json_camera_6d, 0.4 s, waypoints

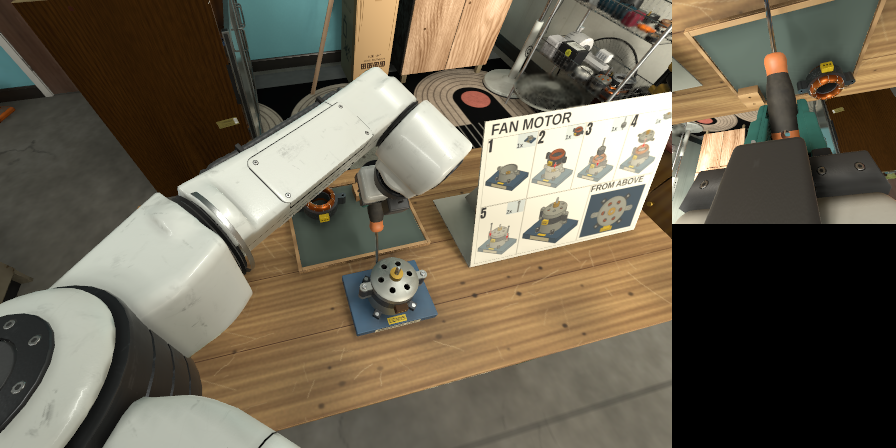R 72 -50 537, -10 13 99, -98 18 -12, 32. Base. Head -12 56. Camera 578, 0 -56 -83
{"arm": {"position": [0.072, -0.050, 0.537], "rotation": [0.196, 0.975, -0.106, -0.975, 0.183, -0.123], "gripper": 0.032}, "base": [0.000, 0.000, 0.000], "head": [-0.204, 0.973]}

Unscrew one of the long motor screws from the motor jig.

{"arm": {"position": [0.084, -0.018, 0.498], "rotation": [0.221, 0.880, -0.421, -0.975, 0.186, -0.122], "gripper": 0.000}, "base": [0.000, 0.000, 0.000], "head": [-0.203, 0.973]}
